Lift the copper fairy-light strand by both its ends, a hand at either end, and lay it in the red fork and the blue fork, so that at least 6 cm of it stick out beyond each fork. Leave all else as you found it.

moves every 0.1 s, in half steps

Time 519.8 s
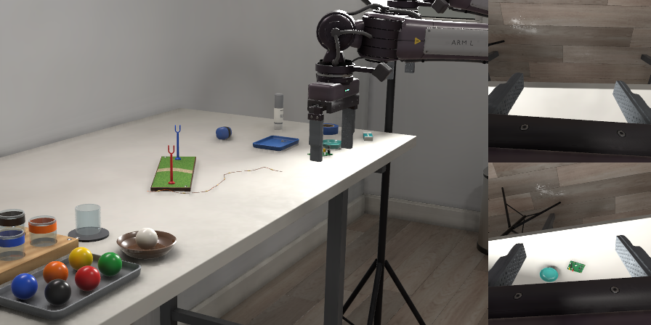C514 R585560691500600500446500416110e673528696 L540583600500600500446500416110e631532601

R503498501 L503498501
B502501501
B507502504
B514503508
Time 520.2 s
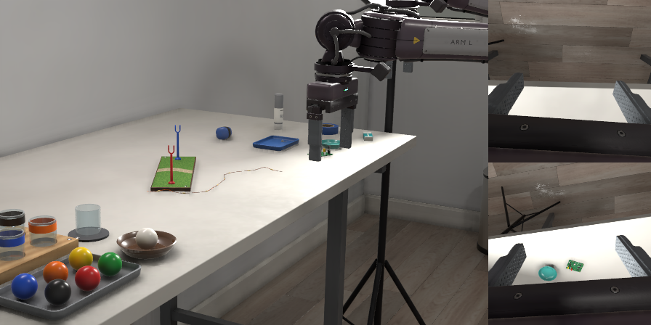C514 R584560690500600500446500416110e671528696 L540583600500600500446500416110e629532601

B521505512
B527508516
B533510520
B538511523
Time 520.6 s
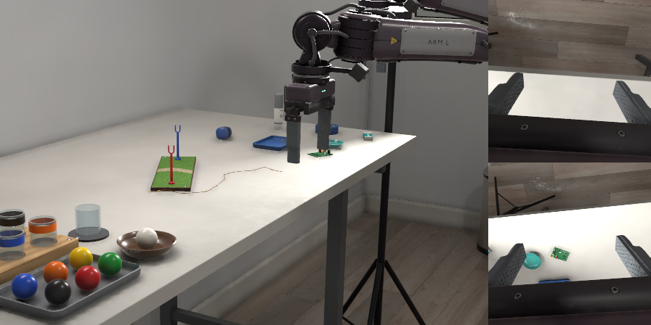C514 R567560689500600500451500413110e656528699 L528583596500600500451500413110e619532602

B542512525
B546513527
B549514529
B551515530
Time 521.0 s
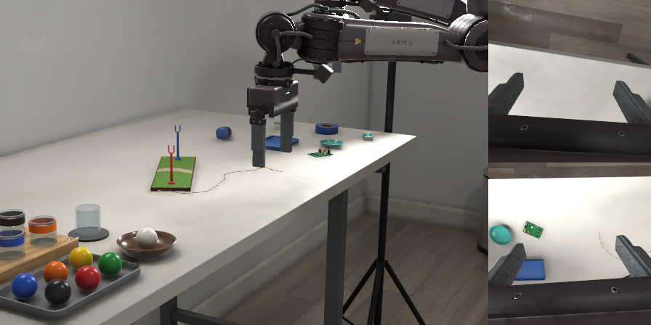C514 R546560685500600500458500409110e631528703 L513583590500600500458500409110e603532603

B551516531
B551516531
B551515530
B550514529
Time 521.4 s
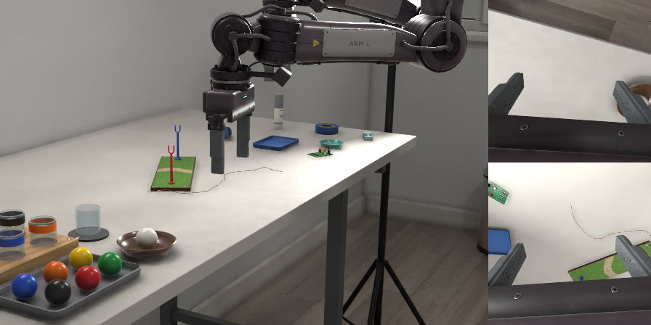C514 R515560677500600500468500405110e602528704 L493583578500600500468500405110e583532601

B547513528
B543512526
B539511523
B534510521
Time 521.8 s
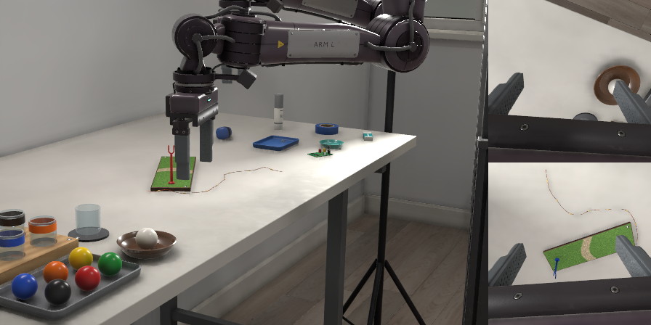C514 R493560669500600500475500403110e578528703 L479583570500600500475500403110e567532599

B529508518
B523506513
B516505509
B509503506
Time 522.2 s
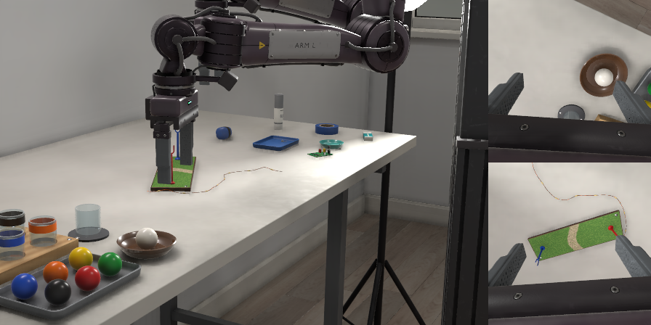C514 R483560665500600500479500402110e564528701 L473583565501600500479500402110e558533597

hold
hold
hold
R501500502
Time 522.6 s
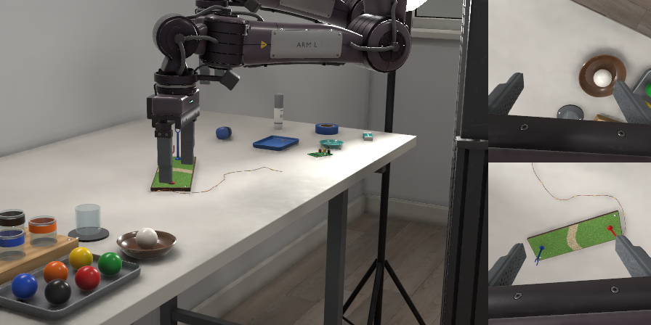C514 R484560665500600500479500402110e563528701 L474583564500600500479500402110e558533597

hold
hold
hold
hold
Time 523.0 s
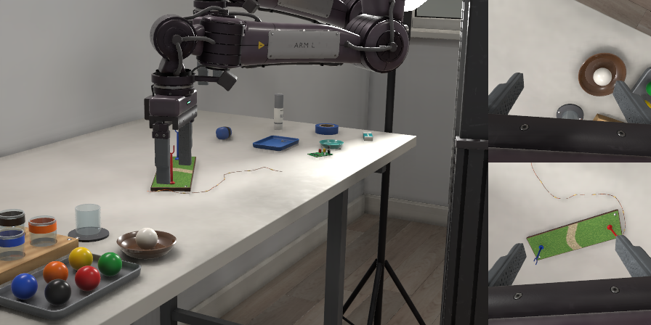C514 R483560665500600500479500402110e563528701 L473583564500600500479500402110e557532597

hold
hold
R508504503 L497500513500512500500
R513508504 L493502526498528501500
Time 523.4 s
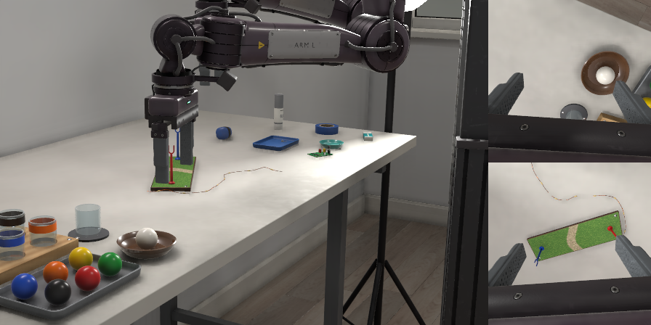C514 R484560665500600500479500402110e564528701 L473583565500600500476500403110e557532597

R520512508 L489504540498544501500
R526516511500502500496 L488506551500558500493
R533522512 L486508559500564500500
R538526512500500500483 L484508560500568500480
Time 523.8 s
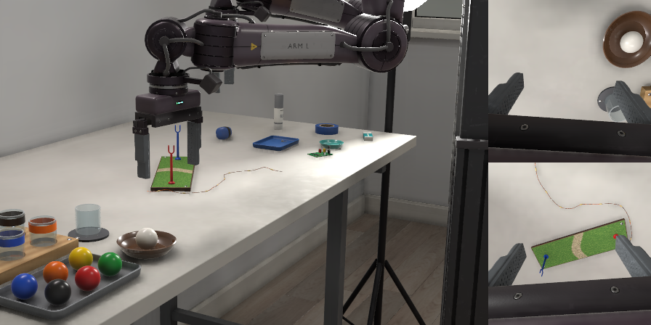C514 R490565667500600500478500402110e569530703 L469585578500600499433500425110e557532598

R540530513500500500500 L484508560500568500500
R543532514500502500464 L482508561501568502465
R544534515 L482508561501568502500
R543534514500502500470 L485508562500568500477
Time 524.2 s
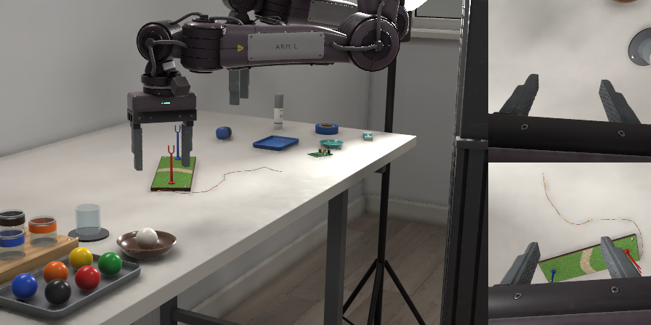C514 R499573670500600500477500403067e578532707 L465588591500600499405500470067e554532598

R543534514 L485510562500568500500
R541534515500502500481 L482508561502568499483
R540536513 L484510560502568499500
R540536511500500500492 L484510560500568500491
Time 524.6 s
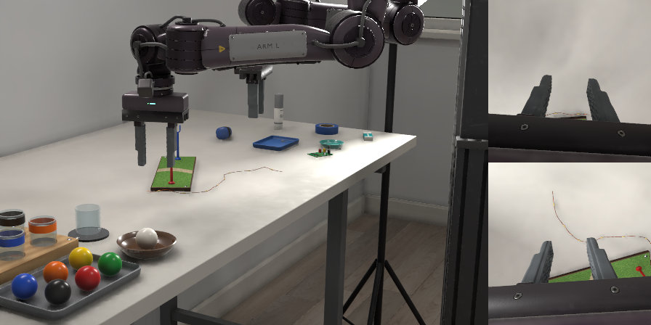C514 R508581672500600500476500403034e588533711 L461590604500600500403500523036e548531597

R538538512 L484510560500568500500
R538540512498502501500 L483510558501568502500
R536542513 L483512558501568502500
R532542510500502500500 L484514560500568500500
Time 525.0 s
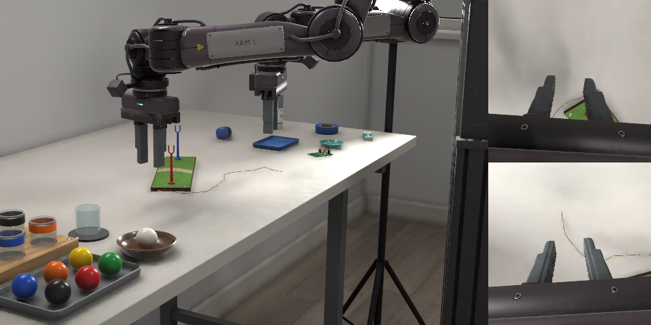C514 R515590675500600500475500403033e597532713 L457593618500600500428500570034e539528596

R527540509 L484514560500568500500
R522538509 L483516558502566499500
R517532507 L485518553502562499500
R513526504501502502500 L488520547501558502500
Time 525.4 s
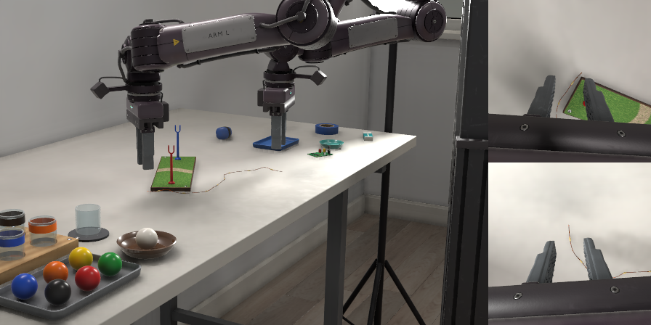C514 R519597676501600500475500403033e601531713 L453597629501600500466501594034e528523595

R510516502 L492516533501542502500
R507510501500500500500 L497510520500526500500
L500504509500512500500
R502500499
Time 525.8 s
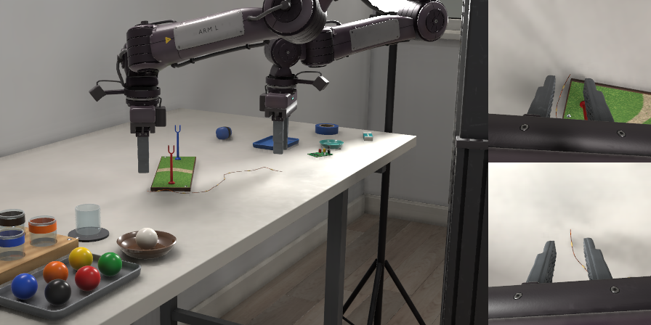C514 R520600676500600500474500403033e602531714 L452600634500600499488501599034e522520596

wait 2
L503498501
hold
L504498503
R503498501 L505496502
L505496502
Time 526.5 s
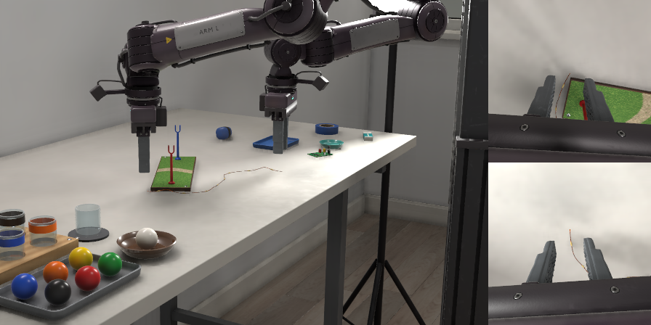C514 R520600676500600500474500403033e602531714 L452600634500600500488500599034e523520596

hold
hold
hold
R503512501500500500489 L499512498500502500488
R500526500 L499526498
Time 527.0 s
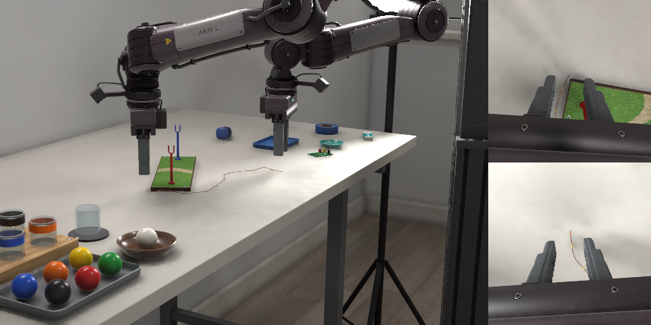C514 R521602676500600500474500403033e602531713 L452602634500600500489501599034e522520596

R500534500 L501532497
R500536500 L501534497
R502530499 L502530499
R502522499 L504522500
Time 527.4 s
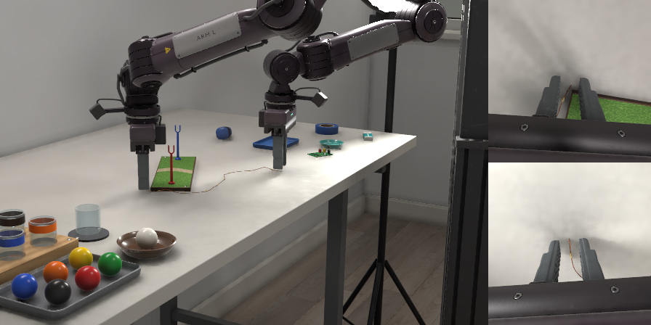C514 R520609676500600500474500403022e601532711 L452609634501600499489501599022e520519596

R503516501 L504514500
R503512501 L503508501
L503504501
hold
